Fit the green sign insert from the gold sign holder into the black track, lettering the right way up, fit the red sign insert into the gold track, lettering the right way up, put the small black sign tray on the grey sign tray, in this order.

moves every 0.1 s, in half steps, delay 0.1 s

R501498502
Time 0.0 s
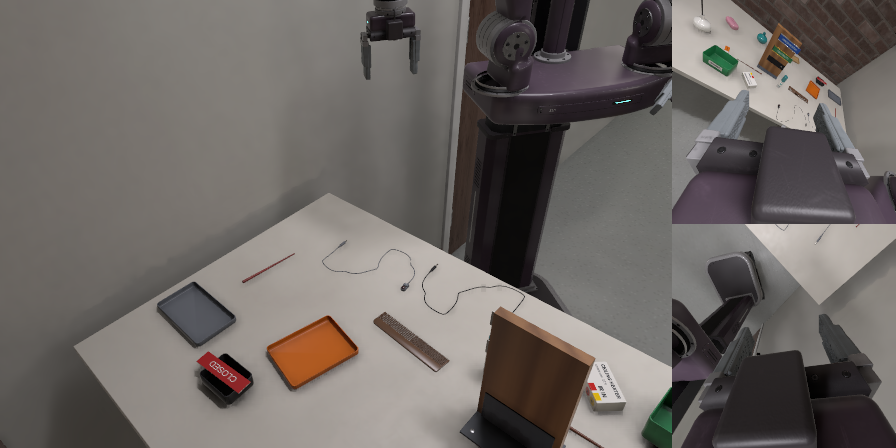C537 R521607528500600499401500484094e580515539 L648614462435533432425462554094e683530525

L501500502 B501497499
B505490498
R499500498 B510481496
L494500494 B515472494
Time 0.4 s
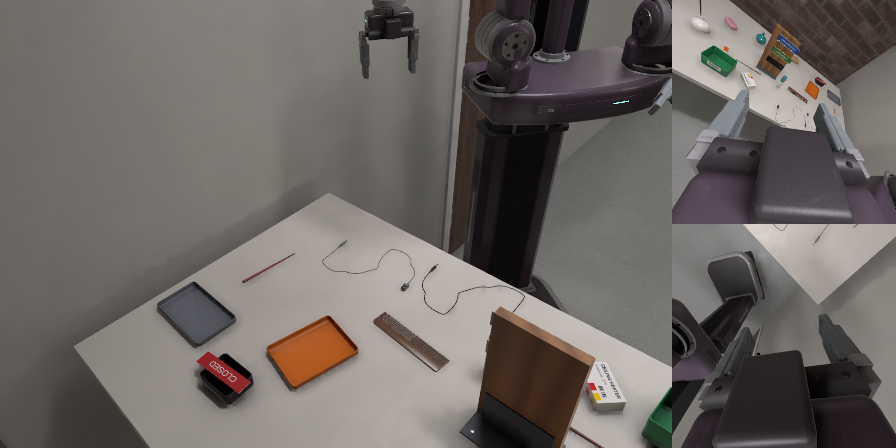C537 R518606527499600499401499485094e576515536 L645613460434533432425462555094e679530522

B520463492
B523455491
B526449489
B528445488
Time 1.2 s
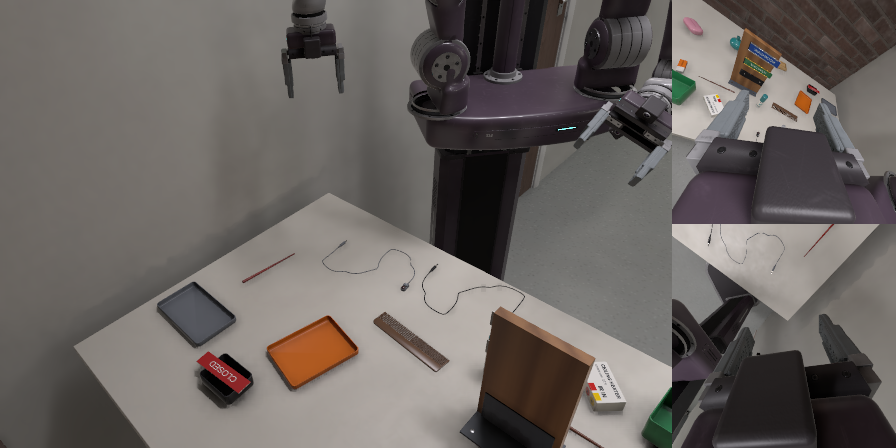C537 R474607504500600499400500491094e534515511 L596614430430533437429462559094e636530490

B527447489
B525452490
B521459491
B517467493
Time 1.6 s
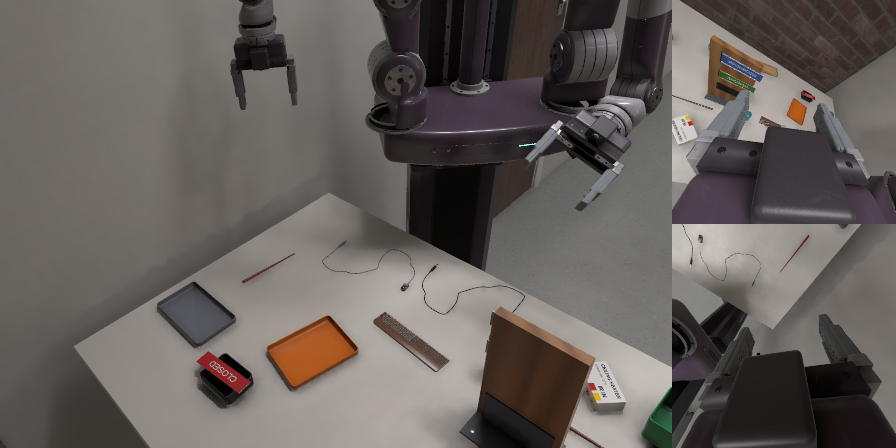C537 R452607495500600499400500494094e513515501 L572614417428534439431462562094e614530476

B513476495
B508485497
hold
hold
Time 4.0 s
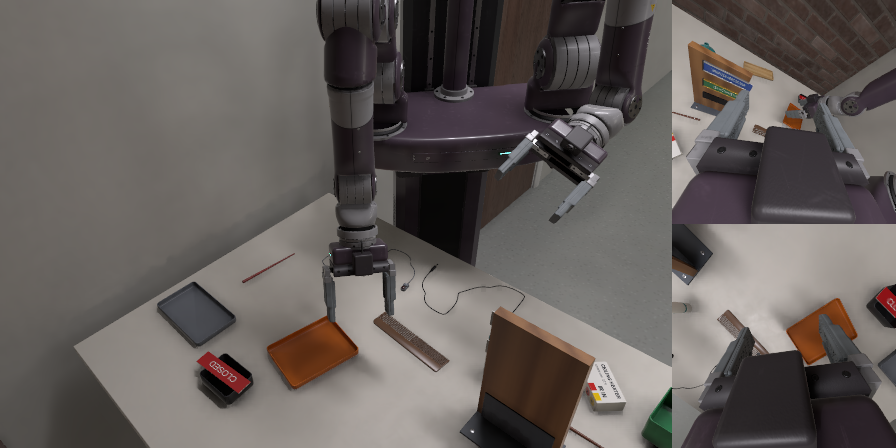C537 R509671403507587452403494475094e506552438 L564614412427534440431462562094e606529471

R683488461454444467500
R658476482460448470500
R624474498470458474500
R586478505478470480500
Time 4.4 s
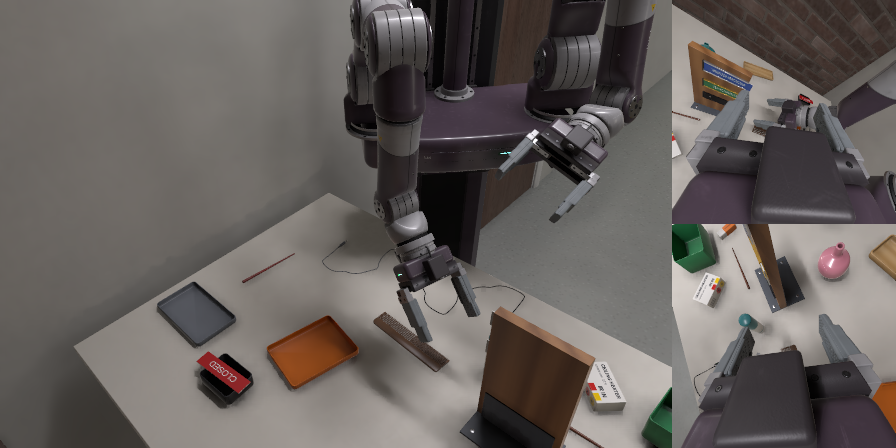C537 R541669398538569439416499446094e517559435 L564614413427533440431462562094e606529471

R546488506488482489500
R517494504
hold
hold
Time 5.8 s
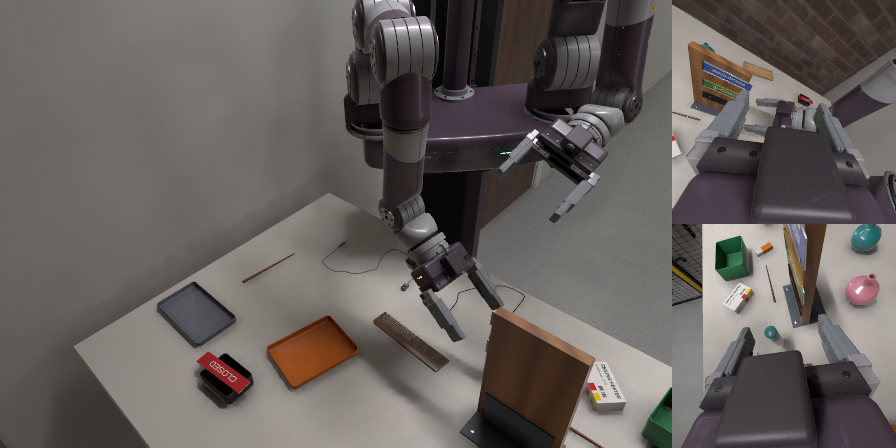C537 R549667396551562440424500435077e519562434 L564614413427533440431462562094e607530471

R485502450498486501465
R498500459498490501500
R509498473501496502494
R514498484
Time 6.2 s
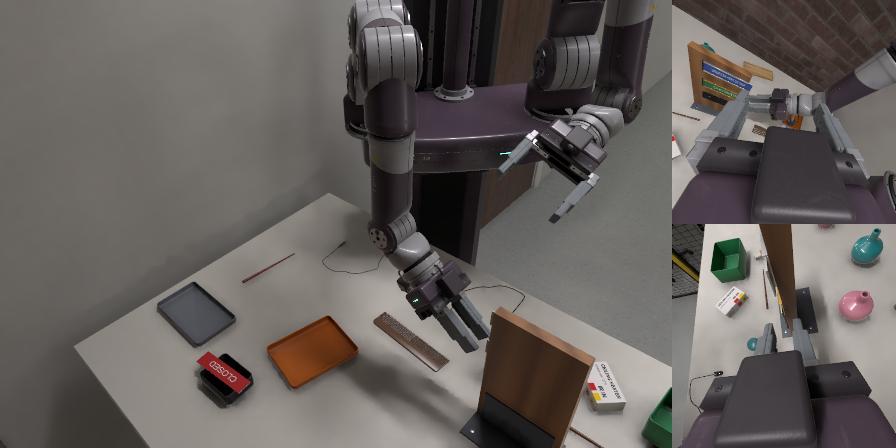C537 R547667386556562445430499429021e514564431 L564614413427533440431462562094e606529471

R511498491
R505498497
hold
hold
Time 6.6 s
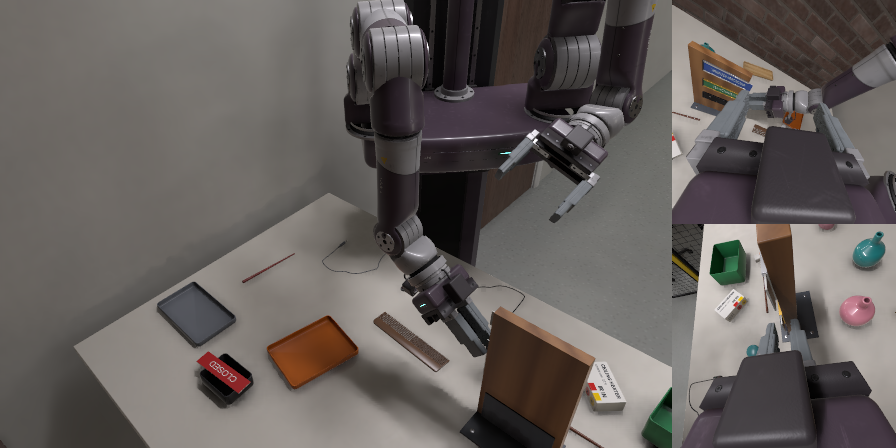C537 R549667384556562445430499429021e515564430 L564614413427533440431462562094e607529471

R499498503499500498480
hold
hold
hold
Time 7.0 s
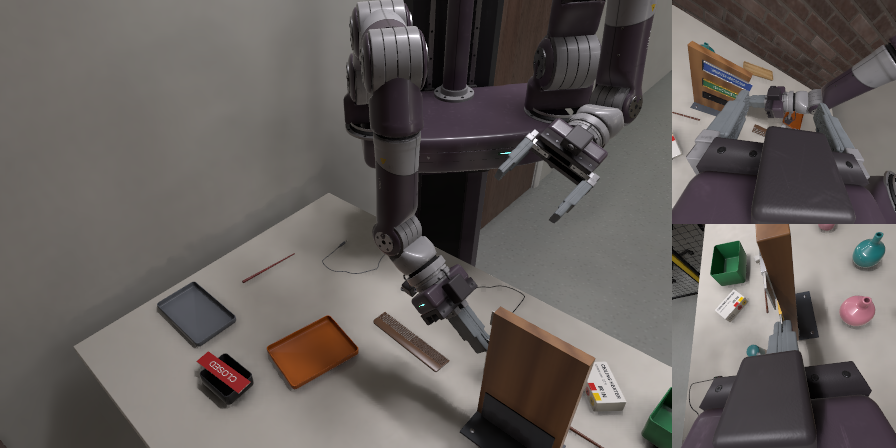C537 R549667384556562445430500429000e515564430 L564614413427533440431462562094e607530471

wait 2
R490498514
R475498528
R463498539
R457498545
R454498547
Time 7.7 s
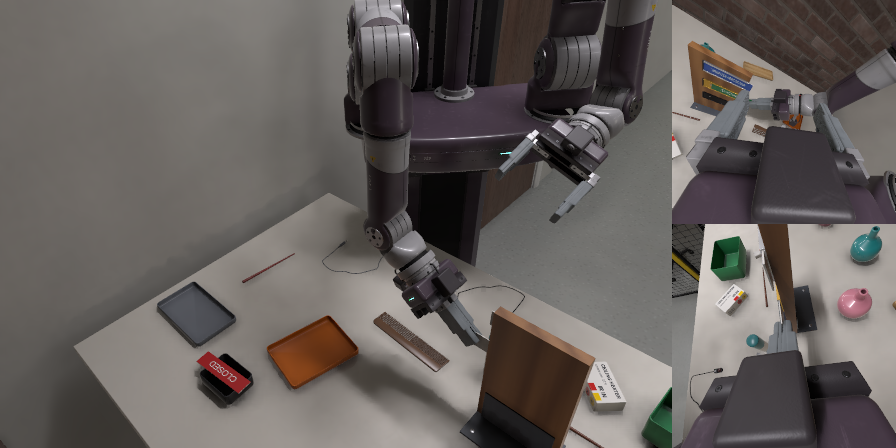C537 R543667390556562444430499429001e509563432 L564614413427533440431462562094e607530471

R452498548
R452498548
R456498546
R462504540506500506500
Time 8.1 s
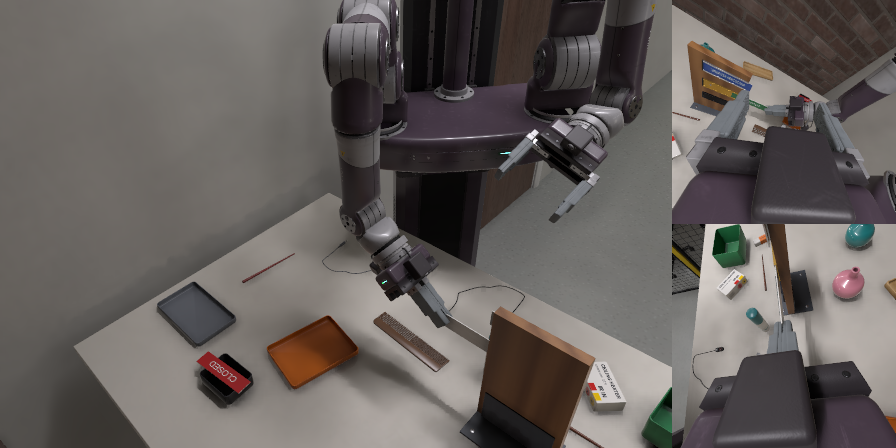C537 R532667401556562444430499429000e498563435 L564614413427533440432462562094e607530471

R472510534512500511500
R488516519518500517500
R500520504523500521500
R507522500525500525500
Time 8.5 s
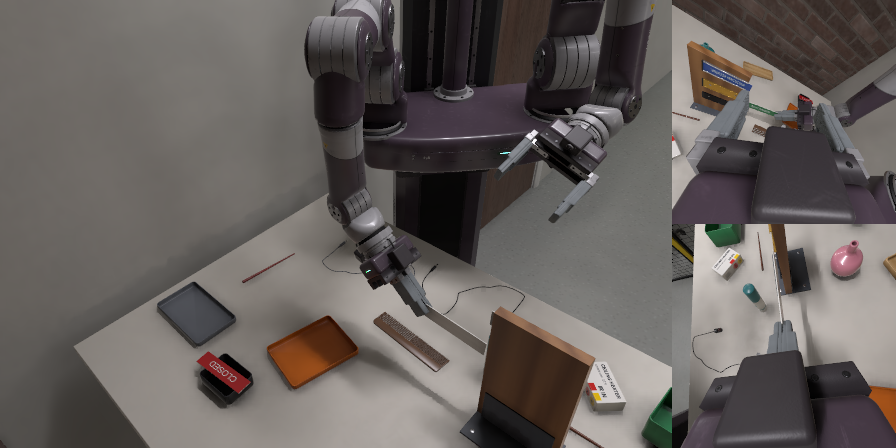C537 R527670406550572451430500429000e499559436 L564614413427533440431462562094e607530471

R507518500524500523500
R504512502518500517500
R503508501512500511500
R509504492506500506500
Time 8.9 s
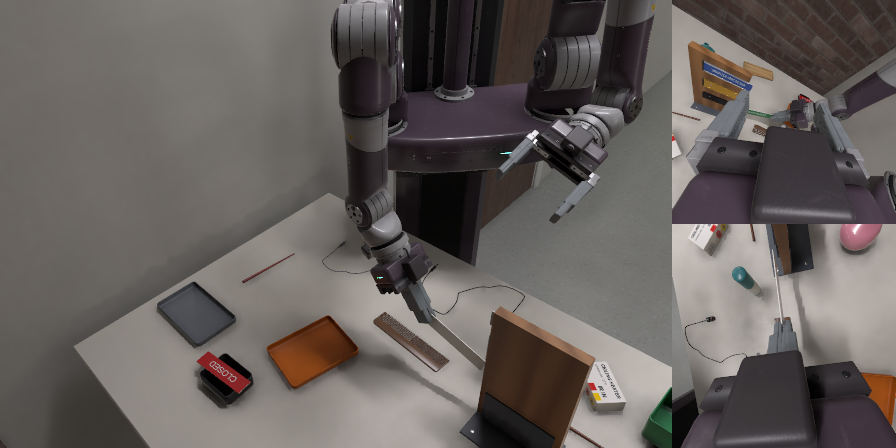C537 R529674406538585463430501429000e507556435 L564614413427533440431462562094e606530471

R515500486502502503500
R509498488
R499500494497504499500
R494504499489504490500
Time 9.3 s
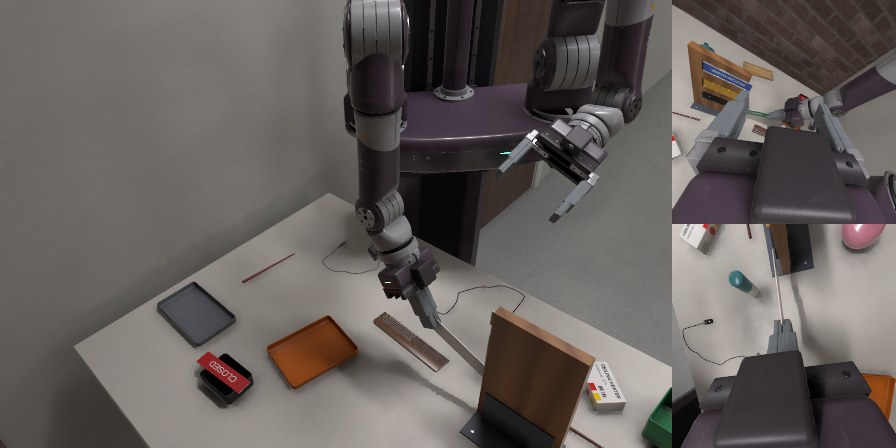C537 R531674403536586465429501430000e509556434 L564614413427533440431462562094e606530471

R497508502481500481500
R498514501475498478500
R497522499471498480500
R501526497473498479500
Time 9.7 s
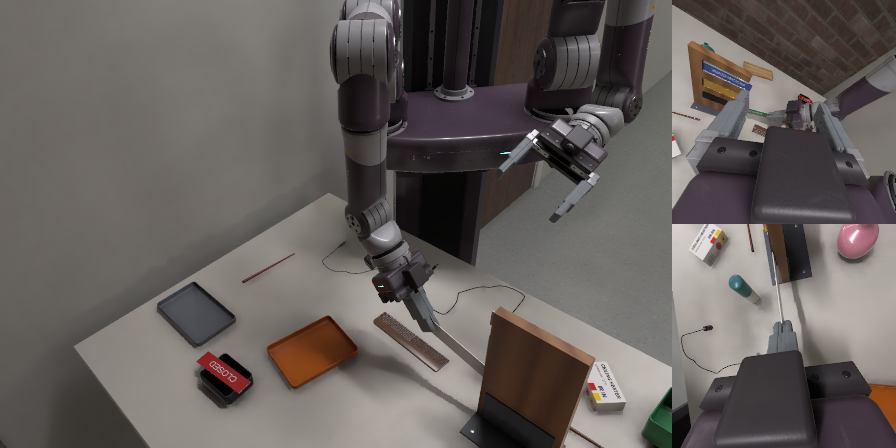C537 R530677403545577455429500430000e503563433 L564614413427533440431462562094e607530471

R503526498476500477500
R505518497482500483500
R505510497488500489500
R504506500
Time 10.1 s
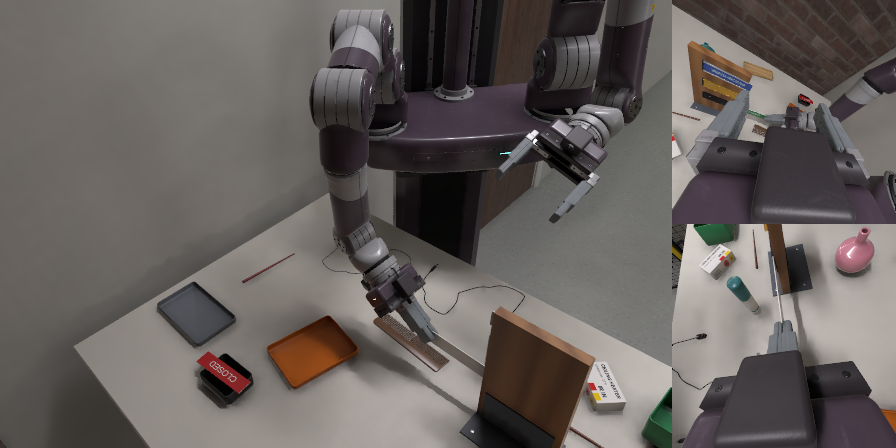C537 R530683402556560443430498429000e496580430 L564614413427533440431462562094e607529471

hold
R501498502500500500500
R501498502
R503498501
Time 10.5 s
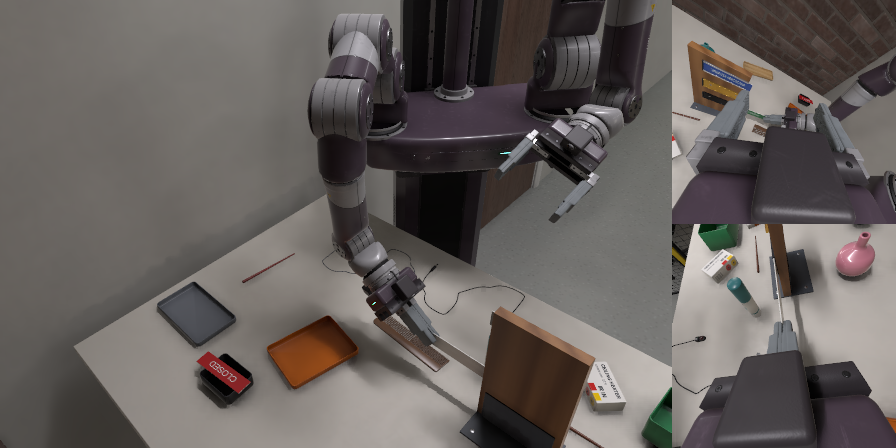C537 R531683402557558442430499429000e495581430 L564614413427533440431462562094e607530471

R507498496
R514500492501500502500
R524500482
R532500473503498501500
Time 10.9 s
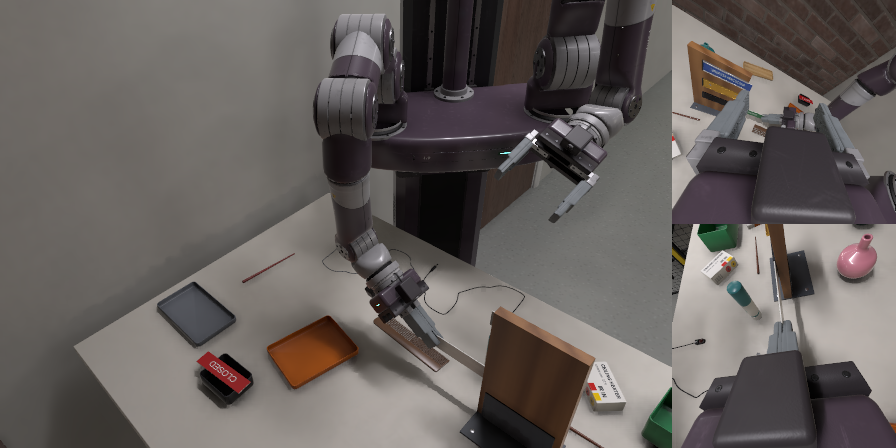C537 R533683400557559442430499429000e497581429 L564614413427533440431462562094e607530471

R538500467503498501500
R541498463501500502500
R542498462
R542498462
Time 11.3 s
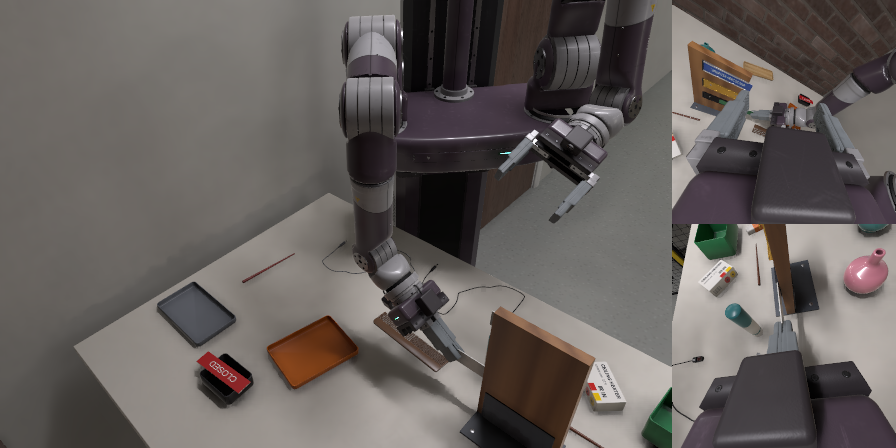C537 R541684392557560443430499429000e506580427 L564614413427533440431462562094e606530471

R531498471
R522496482
R514498489
R509498492
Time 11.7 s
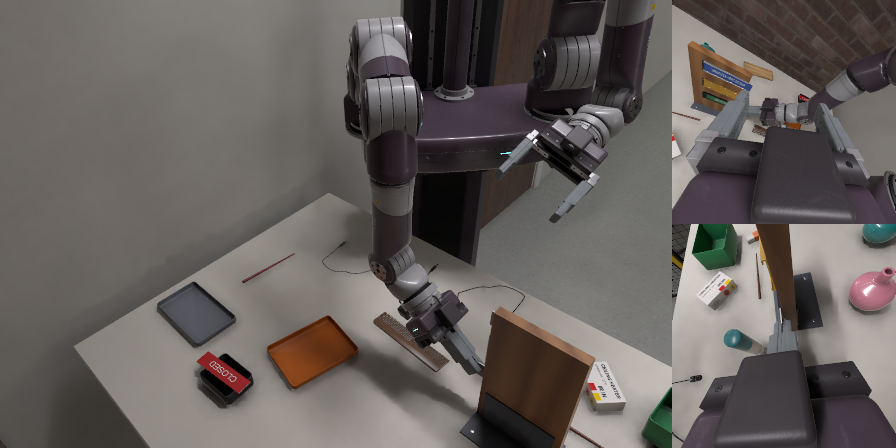C537 R548684385557560443430499429000e514581426 L564614413427533440431462562094e606529471

R508498495
R508498495
hold
hold
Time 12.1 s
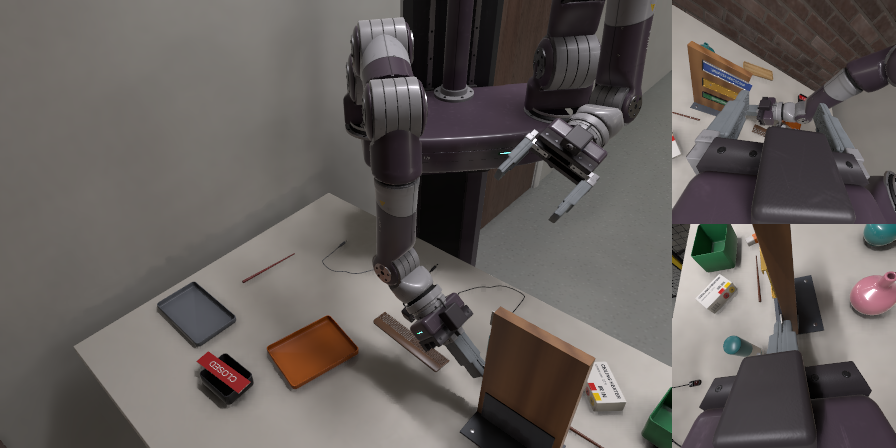C537 R549684384557560443430499429000e515581426 L564614413427533440431462562094e606530471

hold
R501498502500500500500
hold
hold
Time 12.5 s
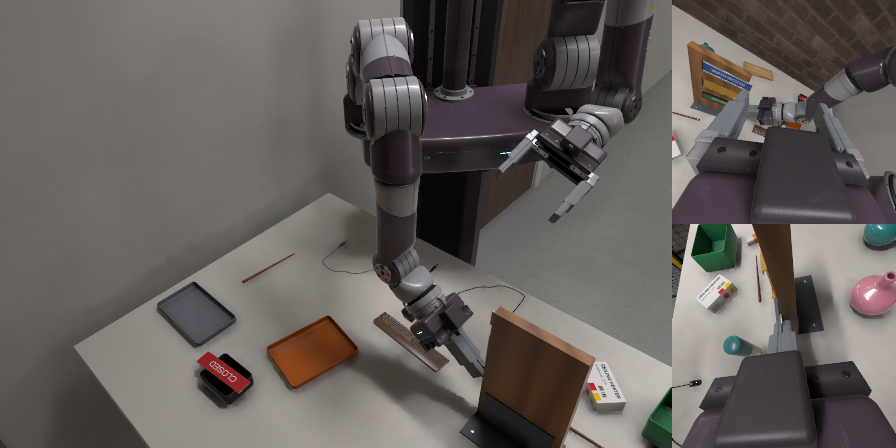C537 R549684384557560443430499429000e515581426 L564614413427533440431462562094e607530471

hold
R501498502
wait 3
R501498502500500500522
hold
hold
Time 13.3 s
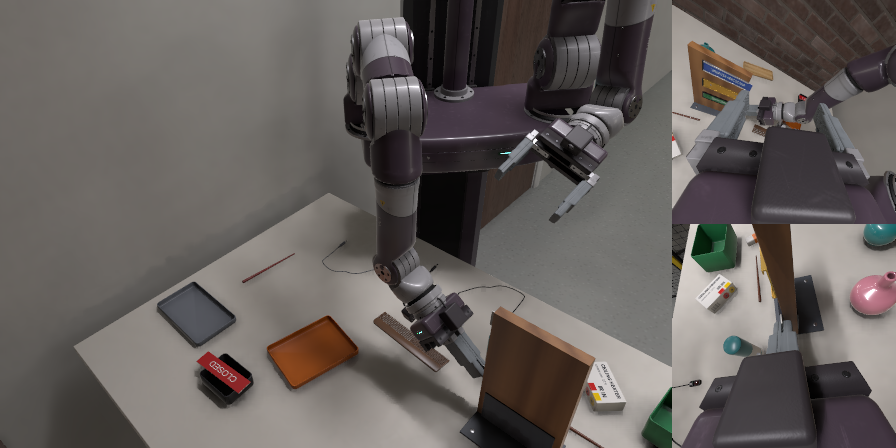C537 R549683384557560443430499429015e515580426 L564614413427533440431462562094e607530471

hold
R499498503500500500515
R494496509
R484494517499500498513
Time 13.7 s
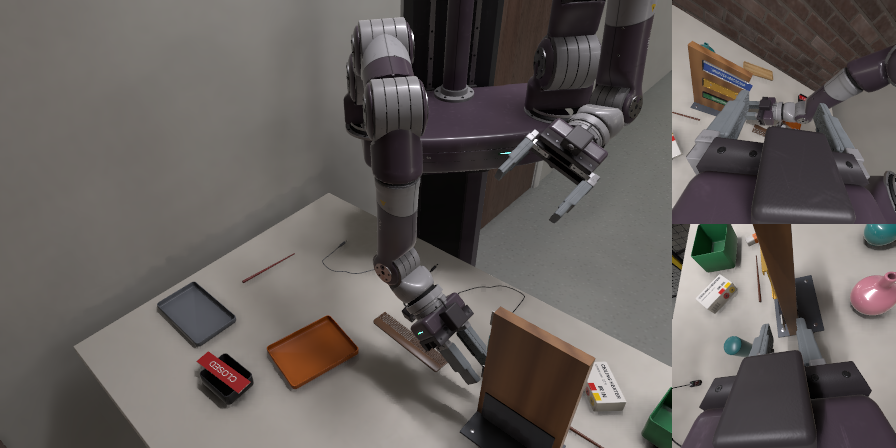C537 R549683384557560444430499429038e515580426 L564614413427533440431462562094e607529471

R463494523503500501500
R435494528508502505500
R414498528513504506500
R401502522518506506506
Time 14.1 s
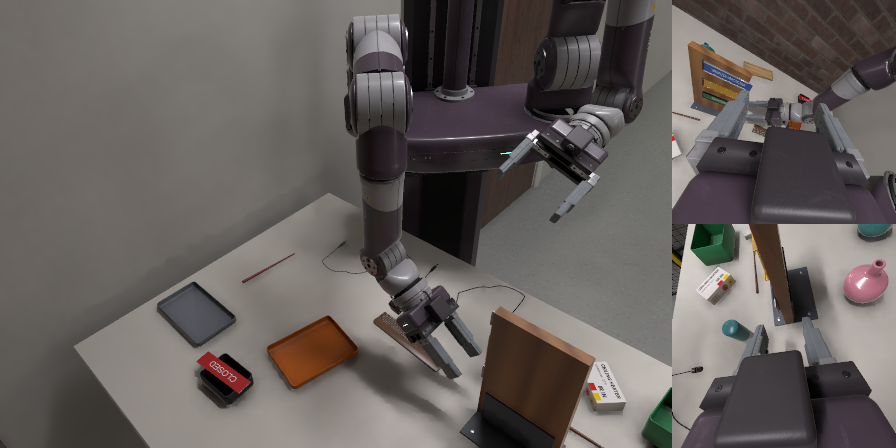C537 R538683390555563445429501430051e504577427 L564614413427533440432462562094e607530471

R393502517519506504500
R392502515519506504524
R392502515515504502500
R393502517514504500500
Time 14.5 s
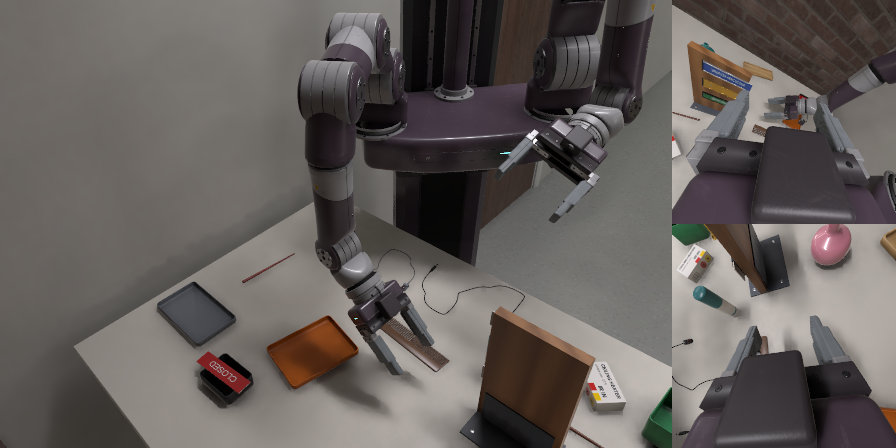C537 R515683393551571452426508433081e486573431 L564614413427533440431462562094e607530471

R392502515512504500500
R394502514510502501500
R394500514
R392500515504500500500
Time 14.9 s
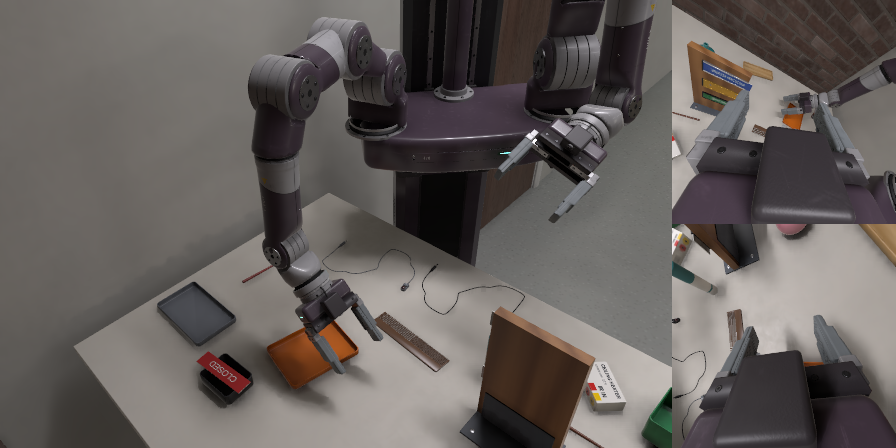C537 R492684396551575457425513435081e469574437 L564614413427533440431462562094e607530471

R392500515
R394500514501496502500
R394500514499494503500
R394500514498494504500
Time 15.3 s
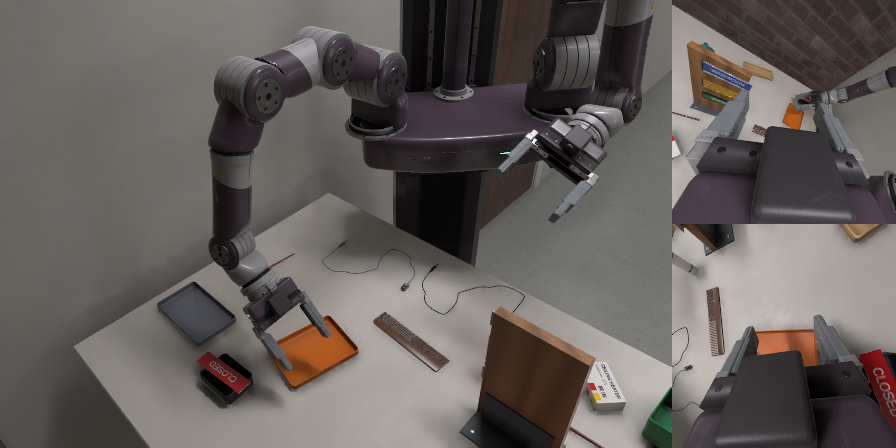C537 R468684400552575459426514434081e456578445 L564614413427533440431462562094e607530471

R392500513496492505500
R392500513493490507500
R394500514492488510500
R392502515491486512500
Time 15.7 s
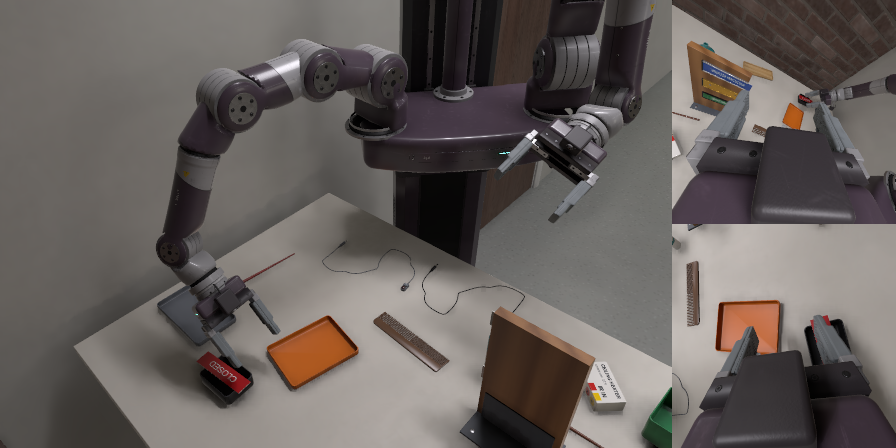C537 R445684402552575459431509428081e447587452 L564614413427533440431462562094e607530471

R409502512493488511500
R435500510494490509500
R465498505495494508500
R488498503
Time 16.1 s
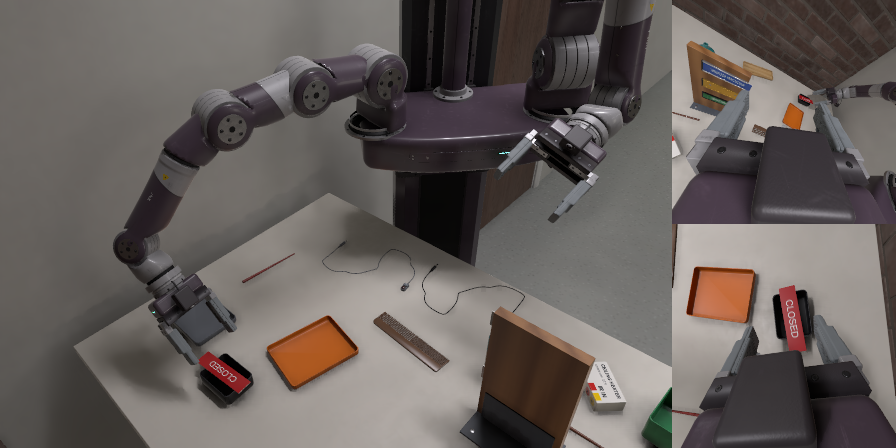C537 R428684405551576460438501422081e443596456 L564614413427534440431462562094e607530471

hold
hold
hold
R492510505500500500486
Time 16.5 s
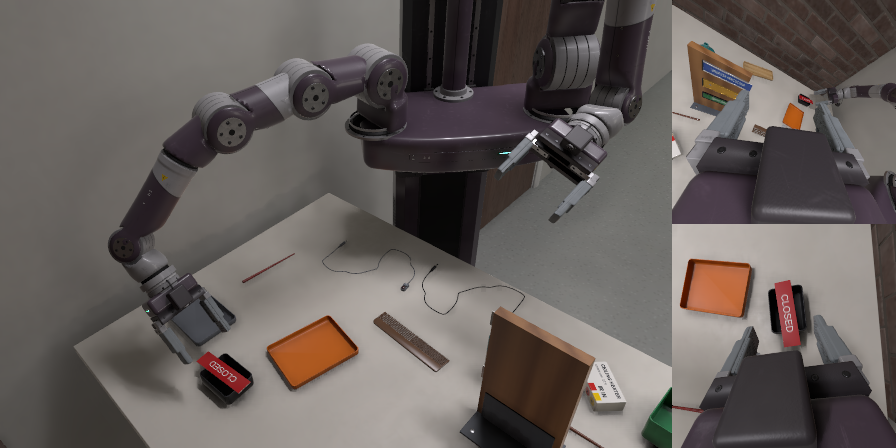C537 R427684405550577460438500422081e443596456 L564614413427533440431462562094e607530471

R484526508500500500470
R479538508
R479540508498500501494
R489538509
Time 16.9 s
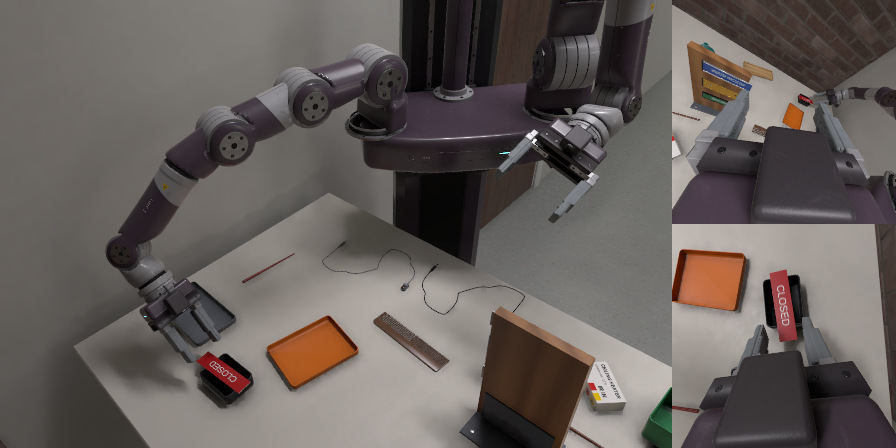C537 R423691406551577460438500422045e443610459 L564614413427533440431462562094e607530471

R496532505
R501520502
R503512501
R501506502500500500500
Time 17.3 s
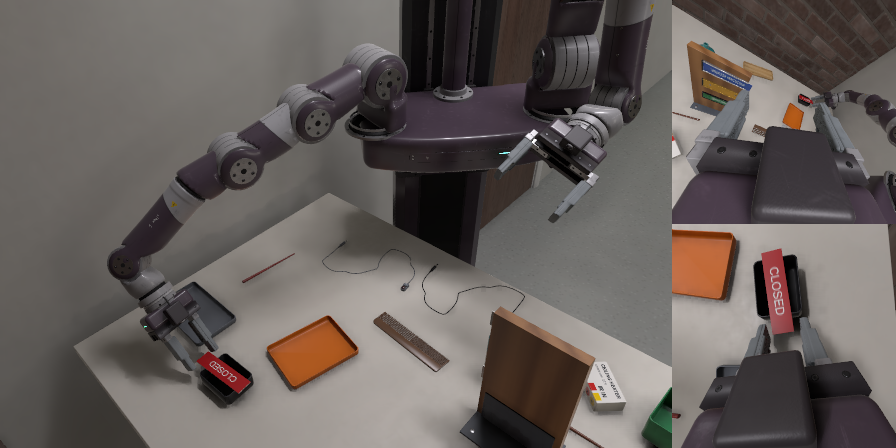C537 R422697407550577460438500422045e445619460 L564614413427533440431462562094e607530471

R501500502500500500497
hold
R504496502500500500460
R504498502
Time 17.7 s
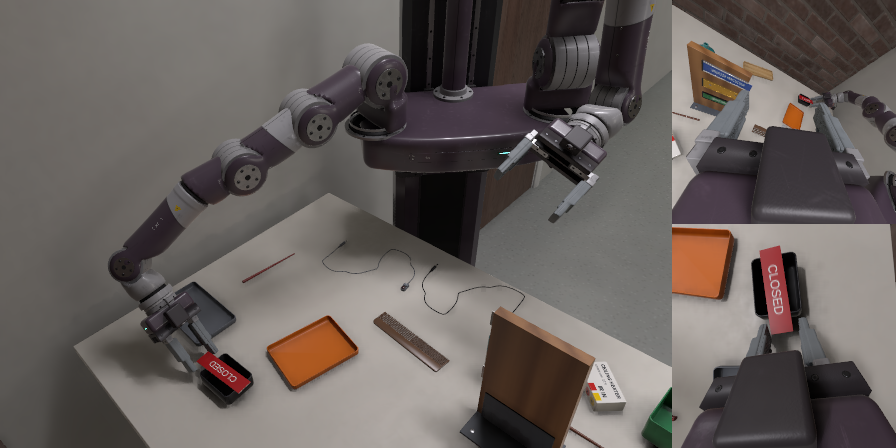C537 R422698407551577460438500422030e445621460 L564614413427533440431462562094e607530471

hold
hold
hold
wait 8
R503480501
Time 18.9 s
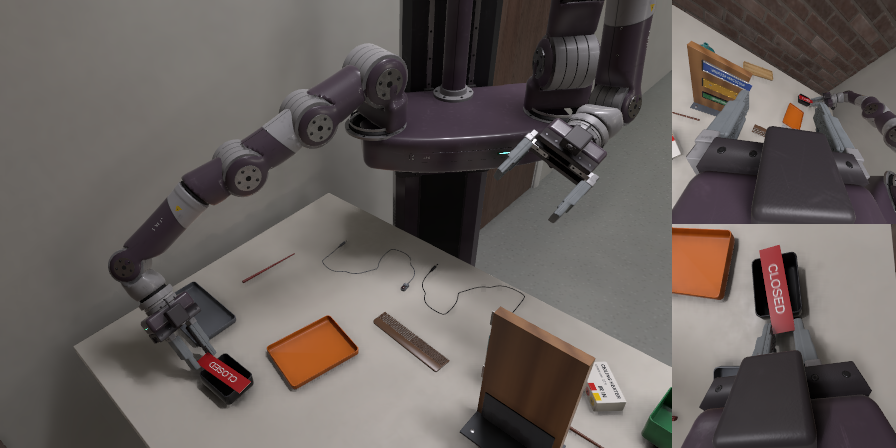C537 R422698407551576460438500421029e445622460 L564614413427533440431462562094e607530471

R504460502
R512444504504508502500
R524438504509516504500
R546450506517526513500
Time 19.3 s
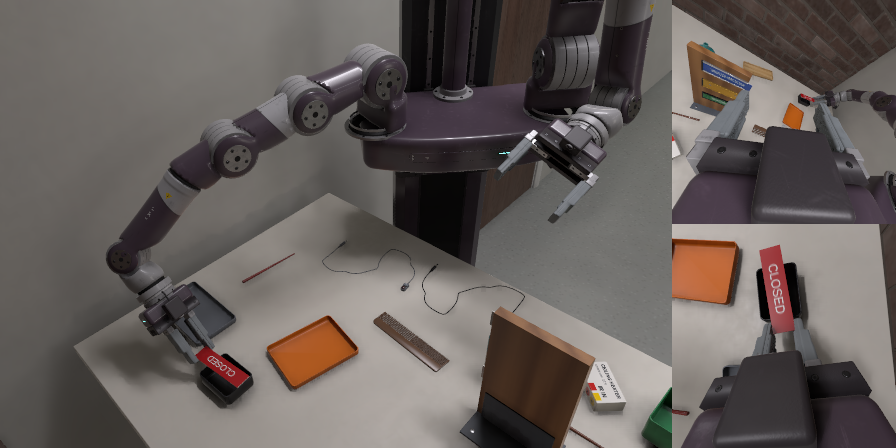C537 R423690407548578459434501425029e442598458 L564614413427533440431462562094e607530471

R566470508524534523500
R576478509517534527500
R579478505506530529500
R575478507498526527500
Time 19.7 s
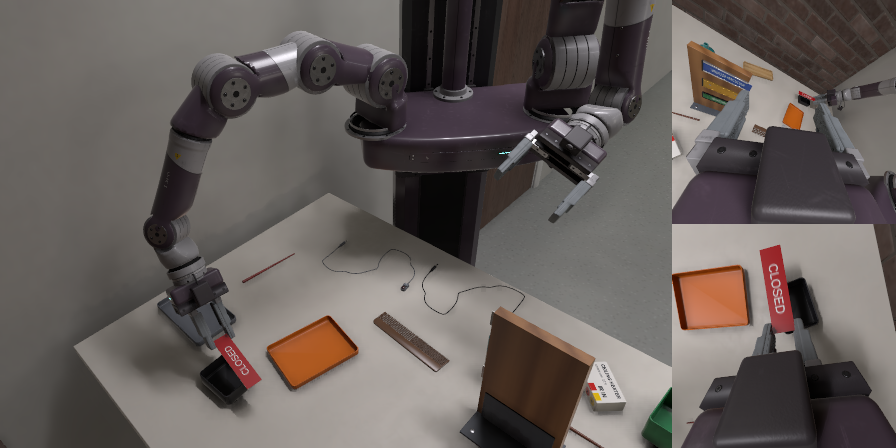C537 R437683407524588459418496443029e453571452 L564614413427533440431462562094e607530471

R570480511493520523500
R566480508489516521500
R563482506491512524500
R560484510502504534500
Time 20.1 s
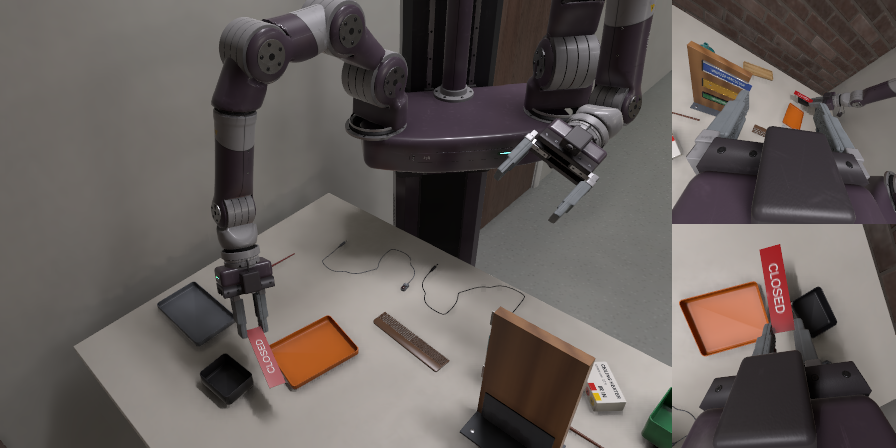C537 R452679409501588453413478457029e470563454 L564614413427533440431462562094e606530471

R560484512513496544500
R564482512512488549500
R568480512505484553500
R574478513496478561500
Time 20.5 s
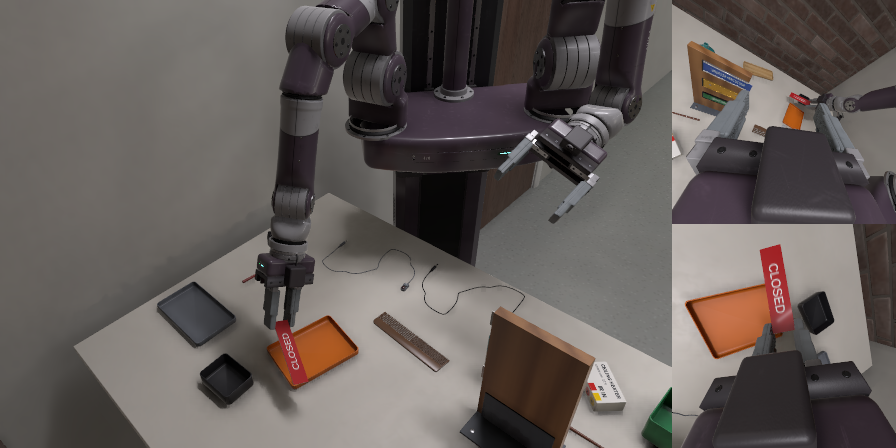C537 R464676409477587456424456452029e494564462 L564614413427533440431462562094e606530471

R570474518489474570500
R563472510479470560500
R564472500471466551500
R566472499465464546500
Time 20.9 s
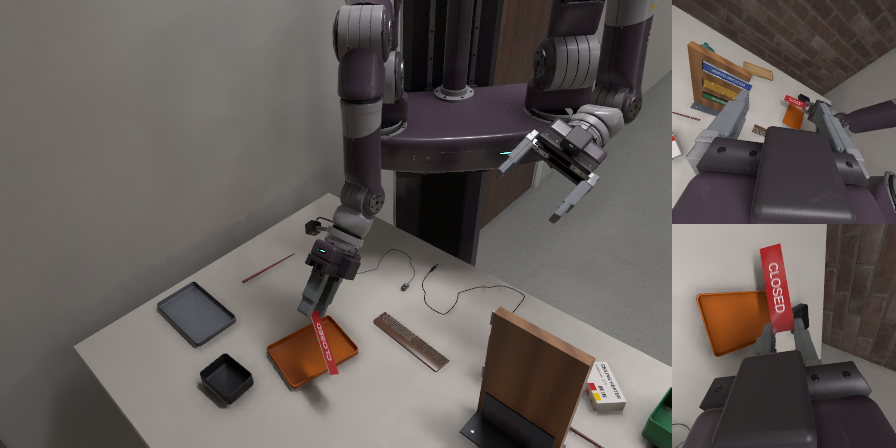C537 R478671411453569444457427447029e507565460 L564614413427533440431462562094e606530471

R568472495460462539500
R571472496455462530500
R574470498451462523500e560598423
R588470502459460514500e576592406
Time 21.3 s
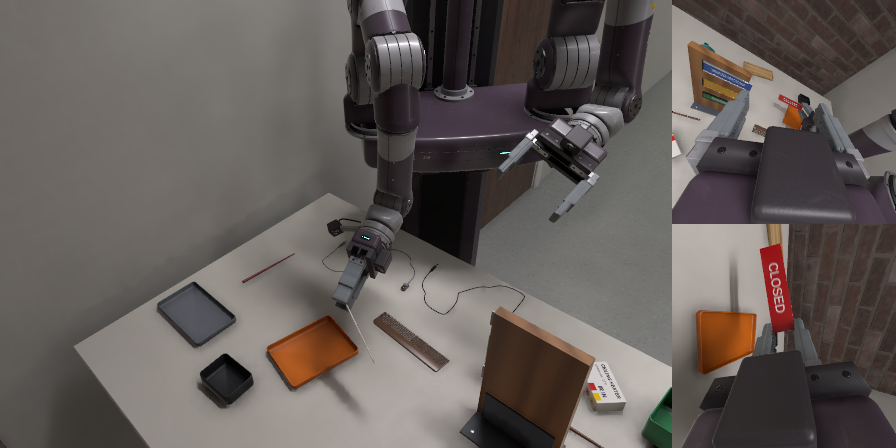C537 R492665411455535418494407463029e519577455 L564614413427533440431462562094e606529471

R609474501473458505500
R616476494477460498500
R612476487476464491500
R587482481478474488500
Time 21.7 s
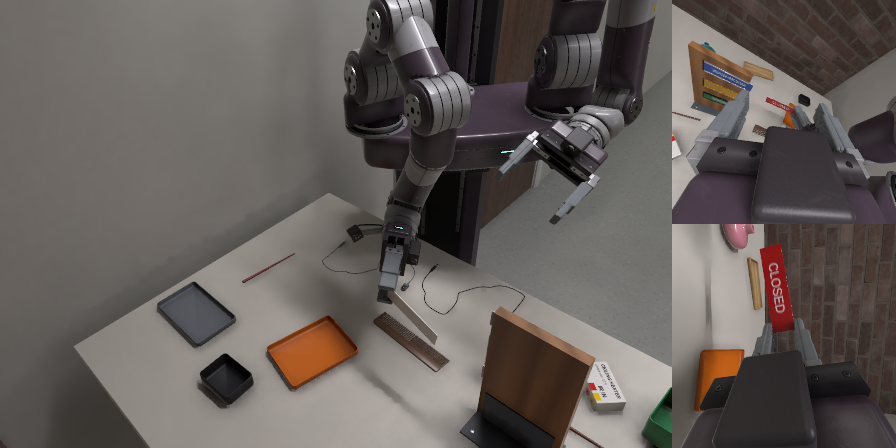C537 R513660409479513403507401485029e535588446 L564614412427534440431462562094e606529470

R556490472480484487500
R527496479488492491500
R509498492495498496500
hold
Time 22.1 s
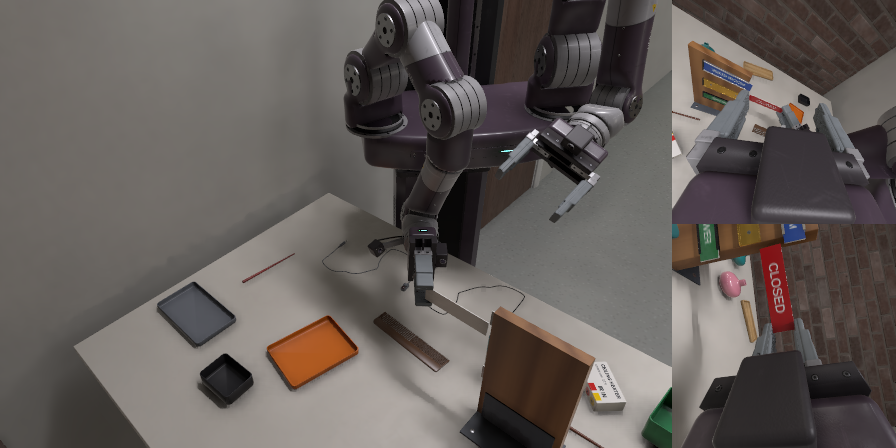C537 R527657405492500400502400500029e540591448 L564614413427533440431462562094e607529470

hold
hold
hold
hold
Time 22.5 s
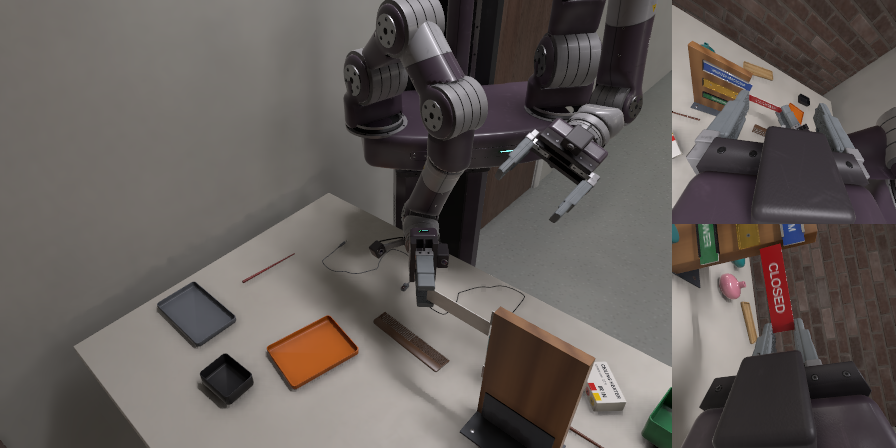C537 R527657405492500400501400500029e541592448 L564614413427533440431462562094e607529470

hold
R498498501
R498500501
R498500501
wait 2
